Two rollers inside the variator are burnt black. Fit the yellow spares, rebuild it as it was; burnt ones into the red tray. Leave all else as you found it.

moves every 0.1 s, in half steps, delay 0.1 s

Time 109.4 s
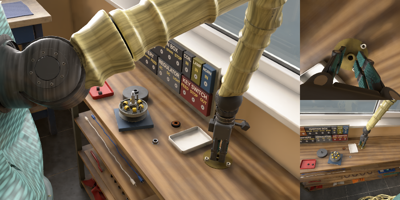C534 R568720497499600500467500406036e569549456

hold
R496496499498500498464
hold
R496498499500500500500
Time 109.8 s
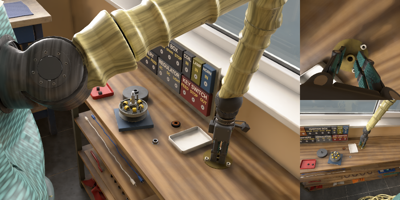C534 R568719497500600500467500406030e567547458

R498498500
hold
hold
hold
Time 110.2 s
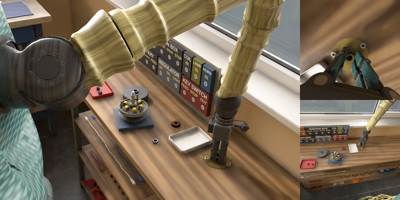C534 R567719497500600500467500406024e568548456

hold
hold
hold
R500498498
